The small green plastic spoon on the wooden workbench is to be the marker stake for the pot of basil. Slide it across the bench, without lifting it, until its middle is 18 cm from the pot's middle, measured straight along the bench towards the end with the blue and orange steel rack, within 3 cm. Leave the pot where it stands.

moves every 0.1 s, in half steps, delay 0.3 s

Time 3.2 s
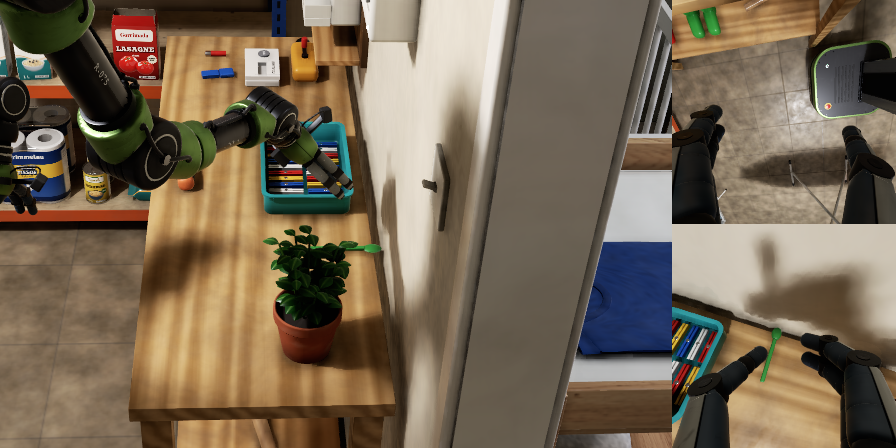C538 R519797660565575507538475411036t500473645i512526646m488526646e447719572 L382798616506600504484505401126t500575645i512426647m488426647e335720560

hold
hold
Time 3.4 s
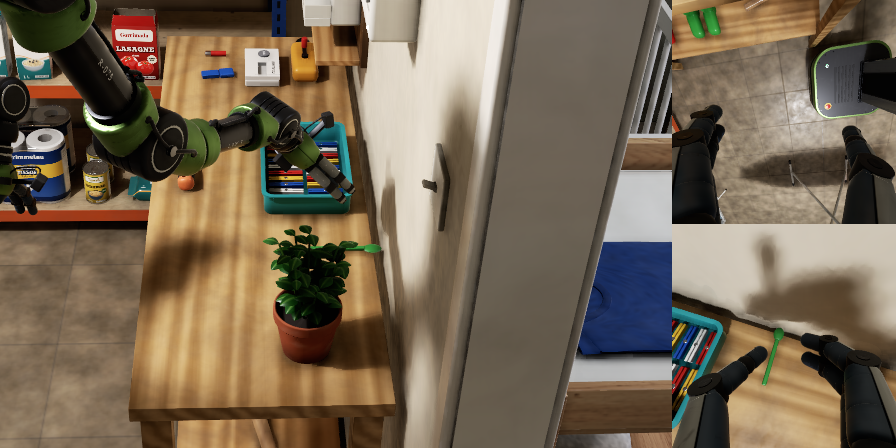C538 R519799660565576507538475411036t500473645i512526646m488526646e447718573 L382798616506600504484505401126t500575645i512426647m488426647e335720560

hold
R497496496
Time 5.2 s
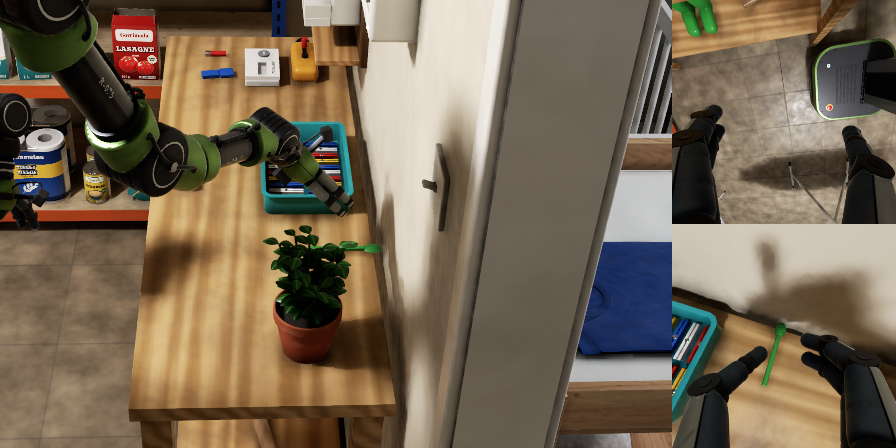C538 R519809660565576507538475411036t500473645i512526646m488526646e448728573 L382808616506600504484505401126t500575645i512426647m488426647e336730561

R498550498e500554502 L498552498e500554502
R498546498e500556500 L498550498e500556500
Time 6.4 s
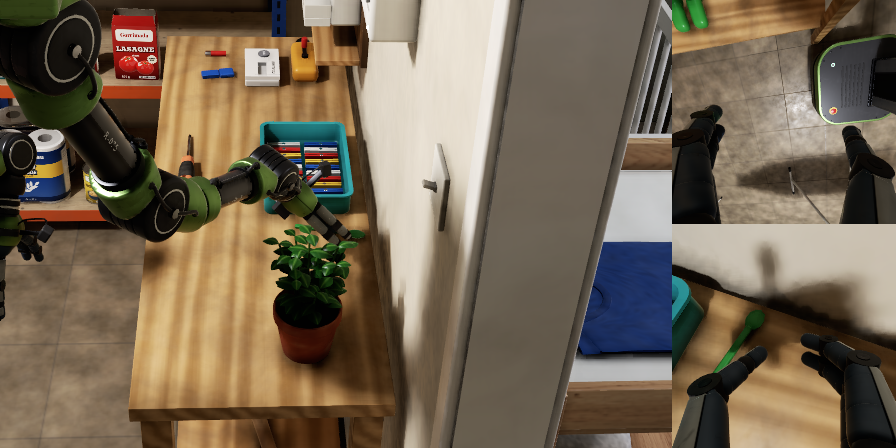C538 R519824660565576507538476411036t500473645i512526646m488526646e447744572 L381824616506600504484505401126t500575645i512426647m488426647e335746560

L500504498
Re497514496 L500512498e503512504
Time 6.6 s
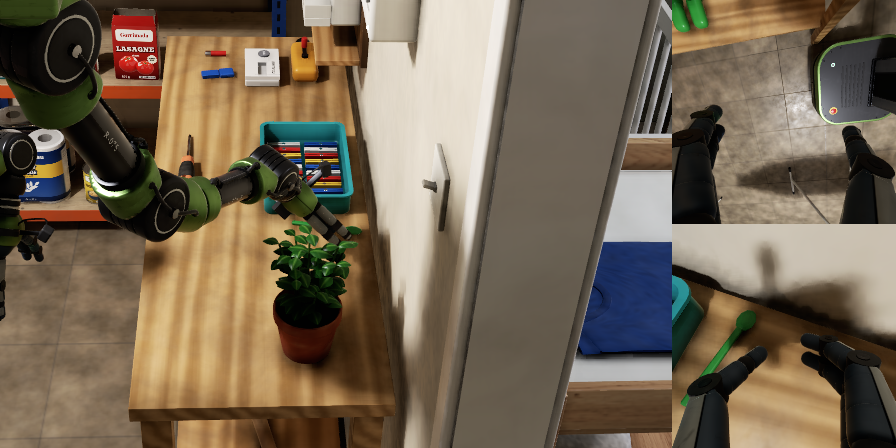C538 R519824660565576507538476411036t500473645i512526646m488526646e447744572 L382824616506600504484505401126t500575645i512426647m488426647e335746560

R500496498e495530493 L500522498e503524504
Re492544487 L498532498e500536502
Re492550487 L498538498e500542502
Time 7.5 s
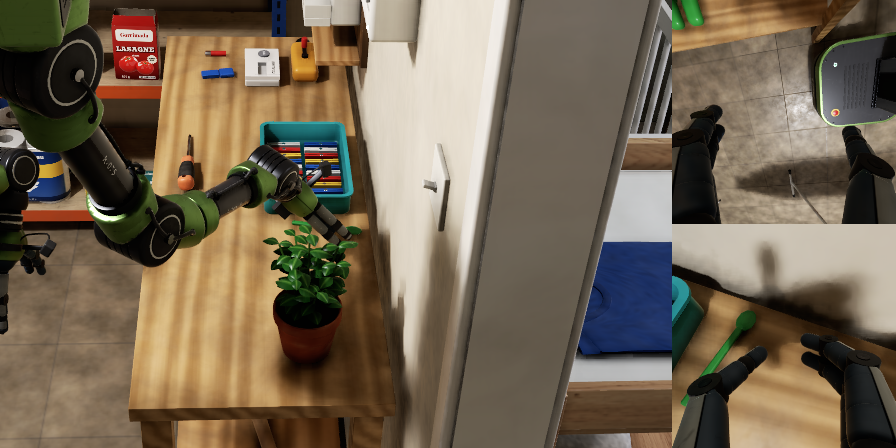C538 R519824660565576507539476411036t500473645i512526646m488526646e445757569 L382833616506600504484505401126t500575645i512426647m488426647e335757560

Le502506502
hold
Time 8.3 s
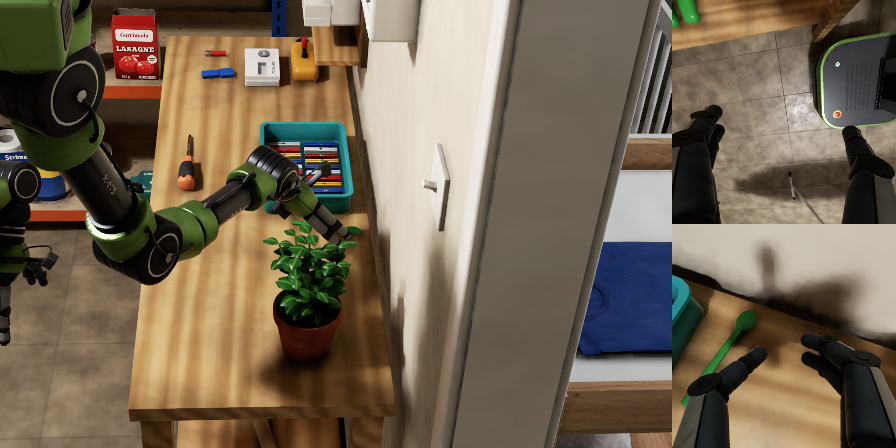C538 R520825662565575508539475411034t500474645i512525646m488525646e447759572 L382838616506600504484505401126t500575645i512426647m488426647e335761560

Rt500501500i500499500m500499500
Rt500506499i500495499m500495499
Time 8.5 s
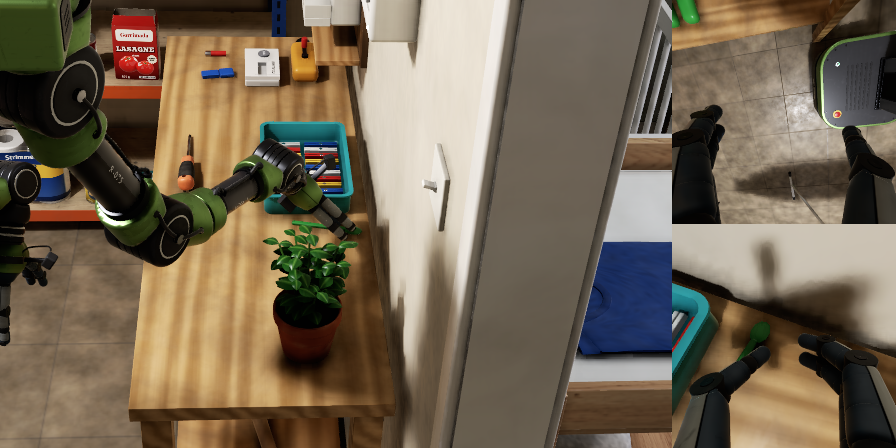C538 R523825670566575509540475412029t500477644i512523646m488523646e451754581 L382838616506600504484505401126t500575645i512426647m488426647e335761560

R498496498t500492503i500505502m500505502
hold
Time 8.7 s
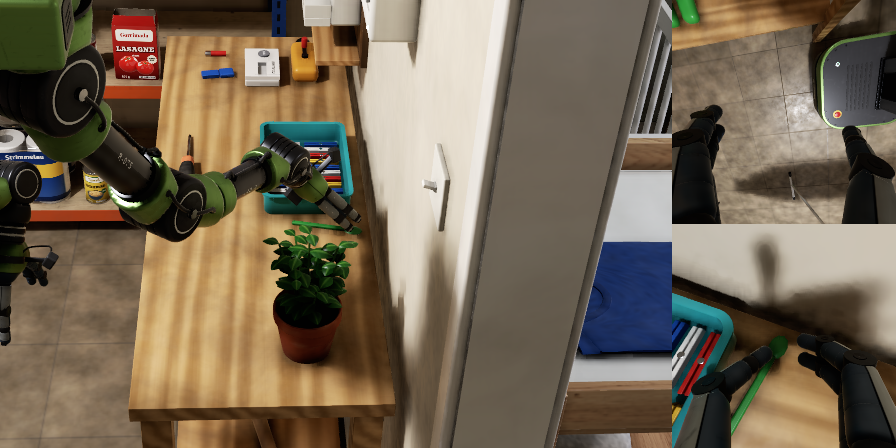C538 R525826676567574509541474412015t500485642i512517645m488517645e453750585 L382838616506600504484505401126t500575645i512426647m488426647e335761560

Rt500493502
hold
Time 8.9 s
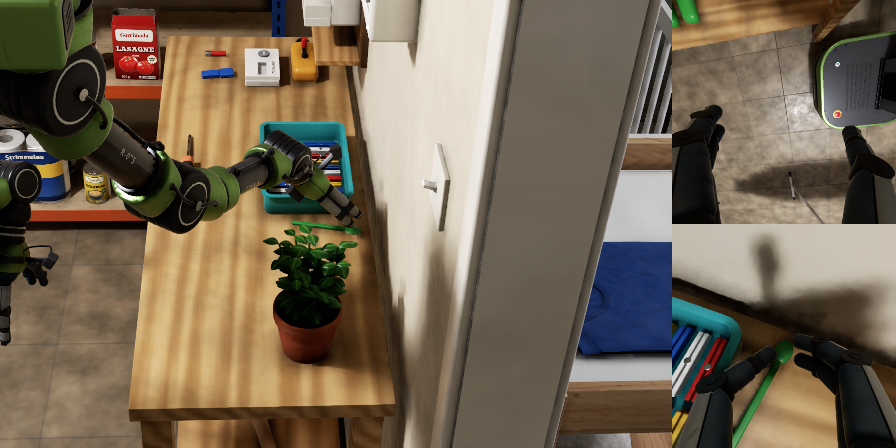C538 R525825676567574510541475412018t500483643i512518645m488518645e453750585 L382838616506600504484505401126t500575645i512426647m488426647e335761560

R499500496501496504500t500495500i500505500m500505500
R501502492505490507500t500495500i500504500m500504500 L498498498
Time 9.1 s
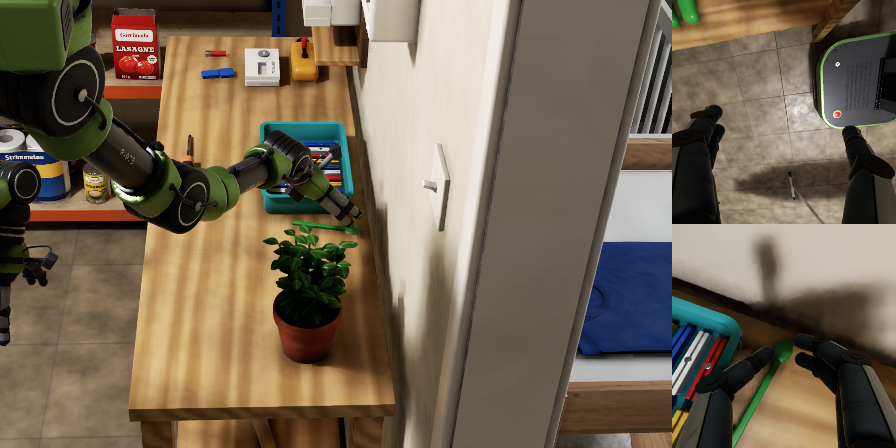C538 R525826676567574510541475412025t500479645i512521646m488521646e453750585 L382838616506600504484505401126t500575645i512426647m488426647e335761560

R504506489510484511500t500495501
R504508487512482512500
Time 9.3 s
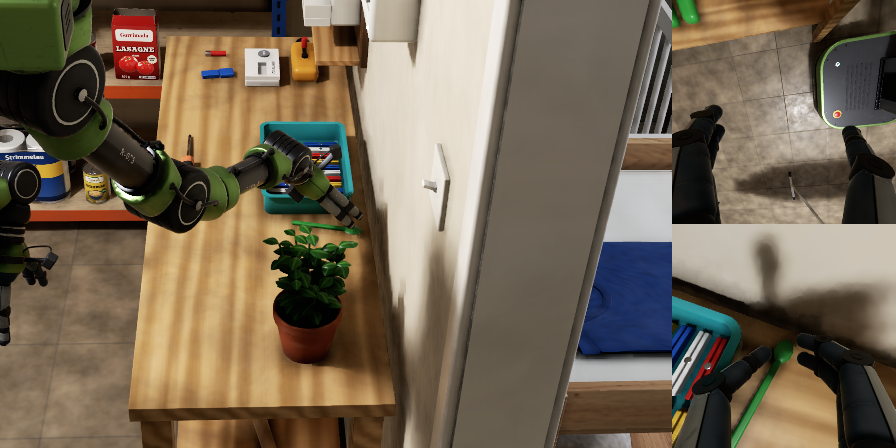C538 R525826676567574510541475412028t500477645i512522647m488522647e453750585 L382838616506600504484505401126t500575645i512426647m488426647e335761560

R503508493509486509500t500499500
R501508496t500501500
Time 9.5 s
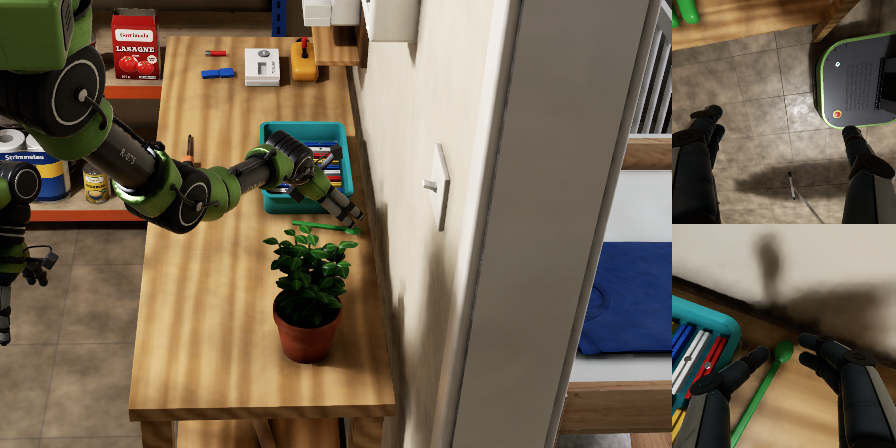C538 R525826676564575513544477413034t500474645i512525647m488525647e454751583 L382838616506600504484505401126t500575645i512426647m488426647e335761560

R498510498
R500510498
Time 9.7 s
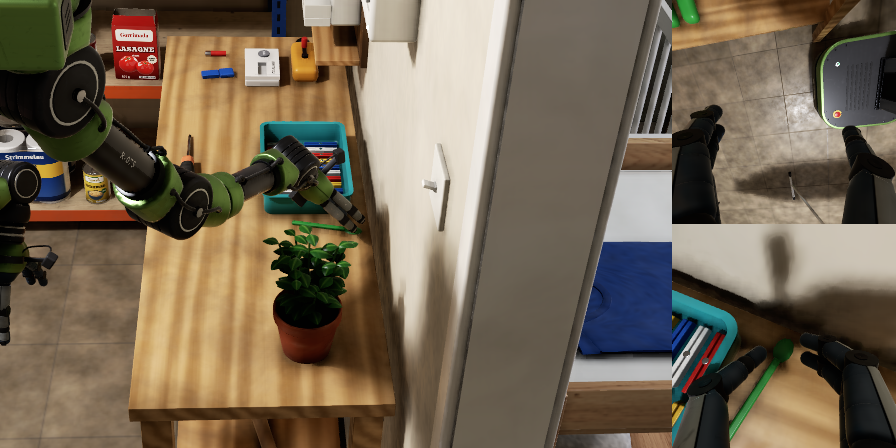C538 R526827675560577520550482415037t500472646i512526647m488526647e455752581 L382838616506600504484505401126t500575645i512426647m488426647e335761560

R498512498
R500512498
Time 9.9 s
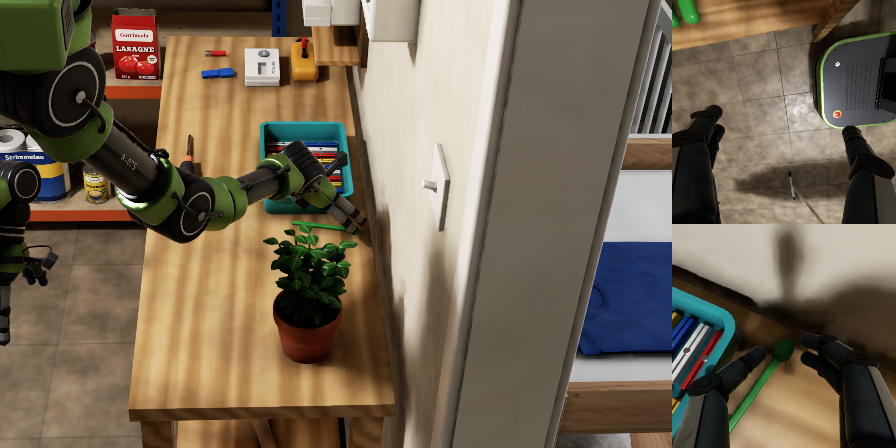C538 R526828675560578521551483416036t500472646i512526647m488526647e456751582 L382838616506600504484505401126t500575645i512426647m488426647e335761560

R498512498
R497512496
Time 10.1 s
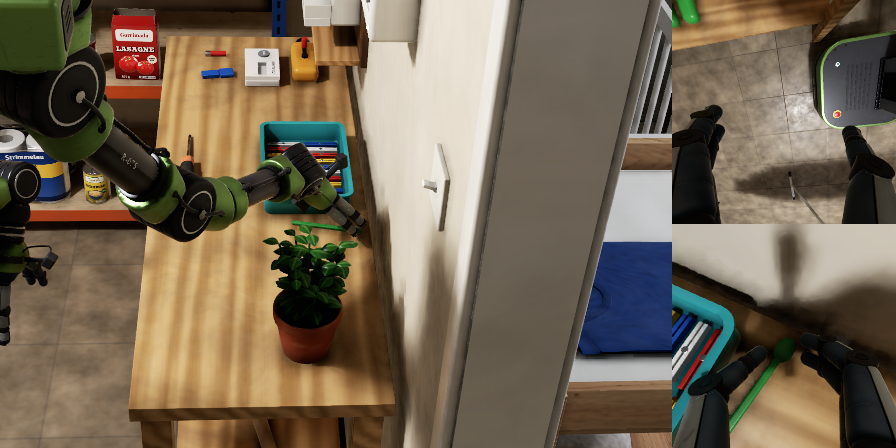C538 R526829675560578521551483416036t500473646i512526647m488526647e456751582 L382838616506600504484505401126t500575645i512426647m488426647e335761560

R497496496
hold
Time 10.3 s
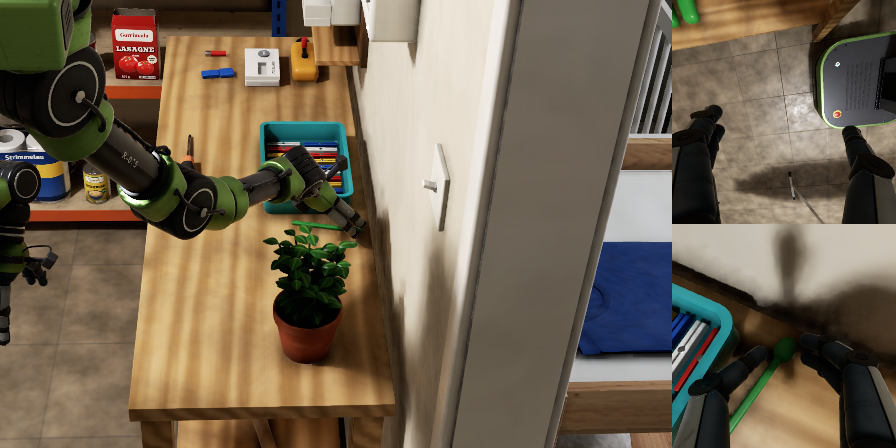C538 R526831675560578521551483416035t500473646i512526647m488526647e456750583 L382838616506600504484505401126t500575645i512426647m488426647e335761560

hold
Rt500499500
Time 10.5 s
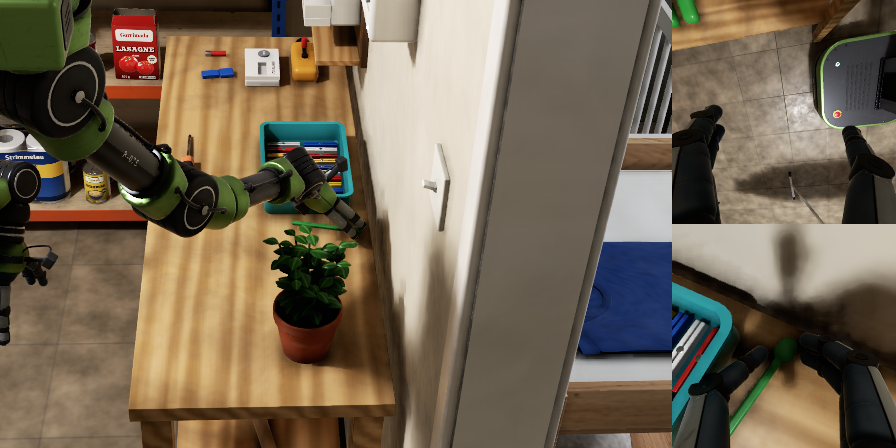C538 R526831675560577521551484416034t500474645i512526647m488526647e457750583 L381838616506600504484505401126t500575645i512426647m488426647e335761560

hold
hold
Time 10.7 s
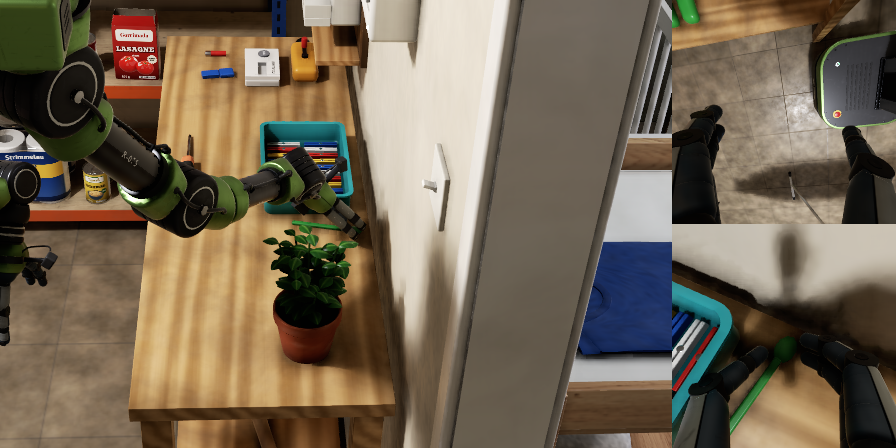C538 R526831675560578521551483416035t500473646i512526647m488526647e456750583 L382838616506600504484505401126t500575645i512426647m488426647e335761560

R497498496498500498500t500505500i500495500m500495500
R498498498496500499500
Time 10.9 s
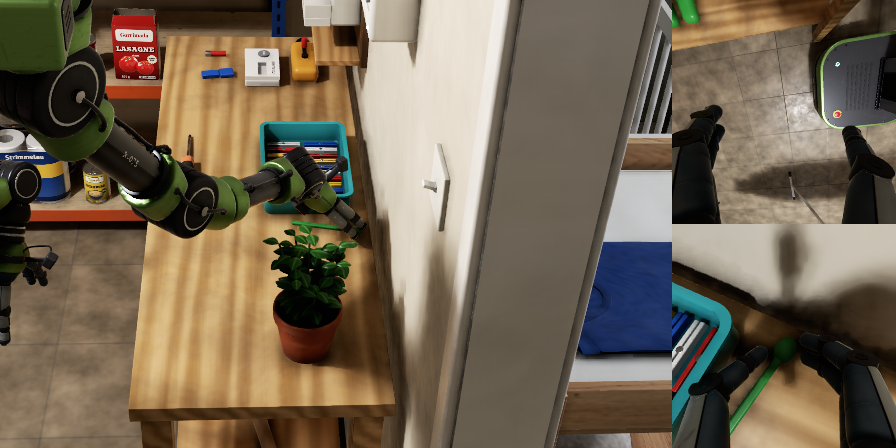C538 R526831675560578521551483416036t500473646i512526647m488526647e456750583 L382838616506600504484505401126t500575645i512426647m488426647e335761560

R498498498494500499500t500505500i500495500m500495500
R498498498494500499500t500505500i500495500m500495500
R498498498494500499500t500505500i500495500m500495500
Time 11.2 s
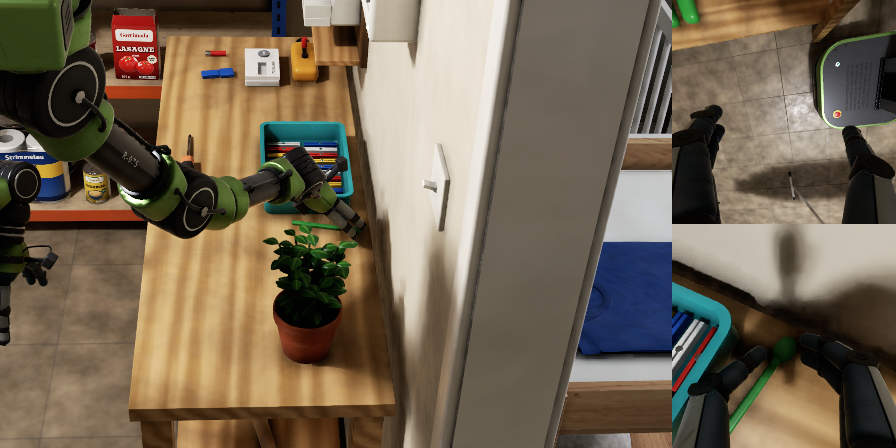C538 R526831675560577520551482416030t500476646i512523647m488523647e456750583 L382838616506600504484505401126t500575645i512426647m488426647e335761560

R498500498494500499500t500505500i500495500m500495500
R498500498494500499500t500505500i500495500m500495500
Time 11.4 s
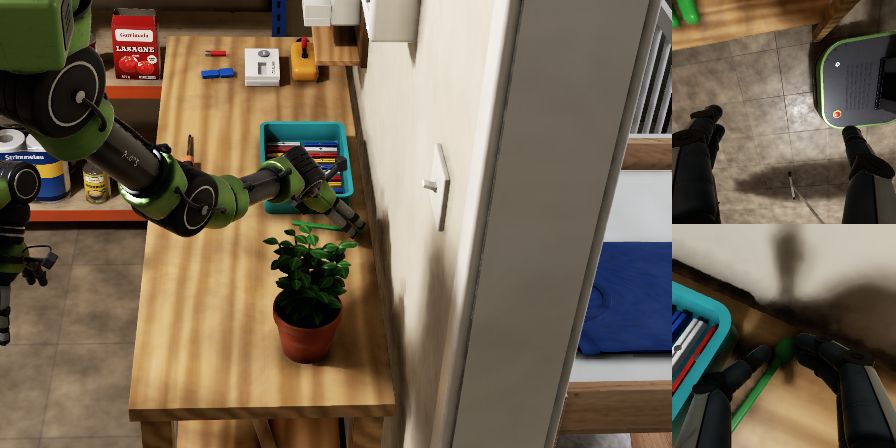C538 R526831675560578519551481416026t500478646i512521647m488521647e457750584 L382838616506600504484505401126t500575645i512426647m488426647e335761560

R498500498494500499500t500501500i500495500m500499500
Ri500495500
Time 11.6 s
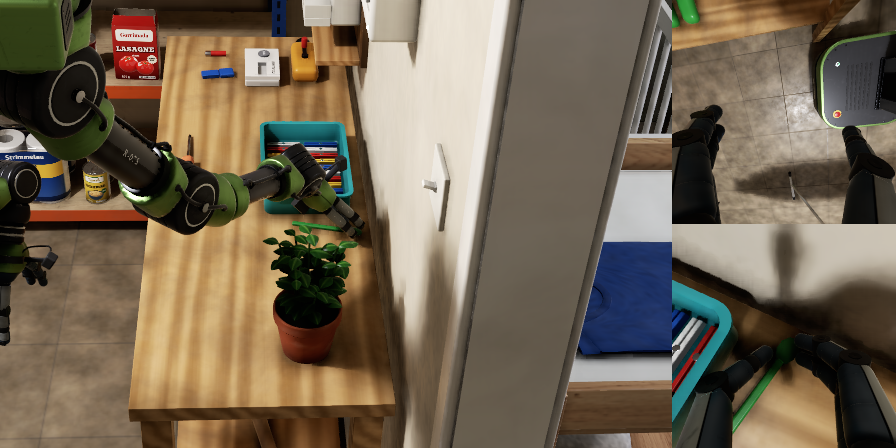C538 R526831675560578518551479417020t500481646i512518647m488518647e457749584 L382838616506600504484505401126t500575645i512426647m488426647e335761560

Rt500499500i500495500
Ri500495500
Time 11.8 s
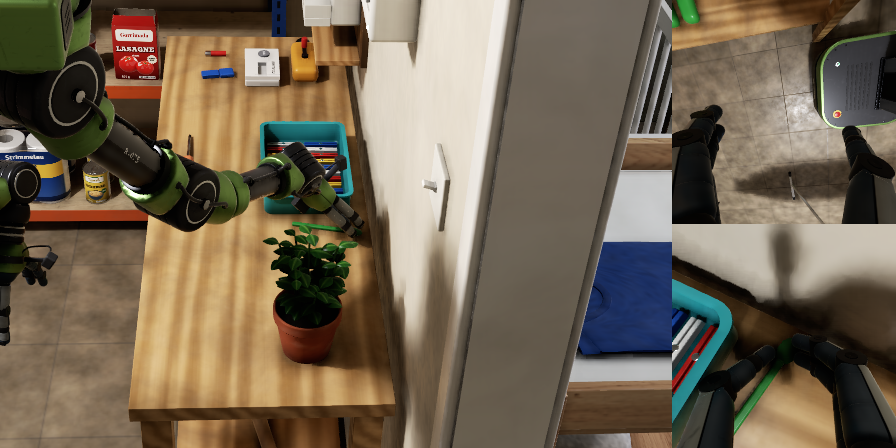C538 R526831675560578516551478417017t500483646i512516647m488518647e457748585 L382838616506600504484505401126t500575645i512426647m488426647e335761560

Ri500494500
Ri500494500
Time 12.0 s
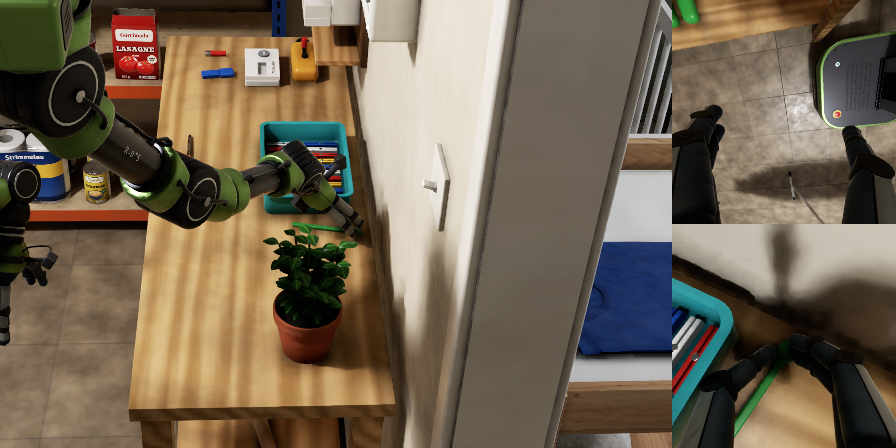C538 R526831675561578515551477417016t500483646i512513647m488518647e457748586 L382838616506600504484505401126t500575645i512426647m488426647e335761560

Rt500501500i500499500m500498500
Rt500504499i500498499m500495499
